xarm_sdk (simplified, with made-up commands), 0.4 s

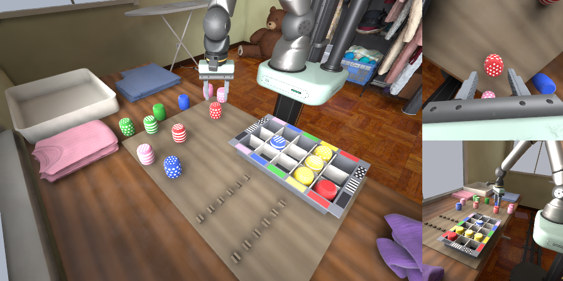R 438 -41 102, 0 0 -100, 71 -71 -1, 55. Camera 862 387 450, -49 -53 -69, -73 69 -1
arm.set_servo_cartesian([438.0, -41.5, 101.8, -179.7, -0.1, 44.9])
arm.set_gripper_position(427)

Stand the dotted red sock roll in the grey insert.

arm.set_servo_cartesian([438.4, -44.3, 94.8, -179.9, 0.0, 44.7])
